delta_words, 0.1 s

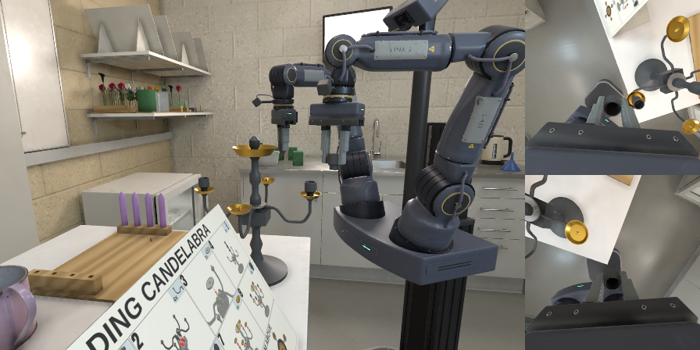R 67 114 1013, 1 100 1, -28 -1 96, 28. L 159 105 684, -4 100 -7, -81 1 59, 28. Base. Camera 1330, 0 20 98, 100 1 0

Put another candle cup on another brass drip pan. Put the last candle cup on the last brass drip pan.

R left 29 down 15 near 39 tipaway 1 tipright 3 close 27 L left 36 down 9 near 11 tipaway 1 ccw 18 close 28 B500500500
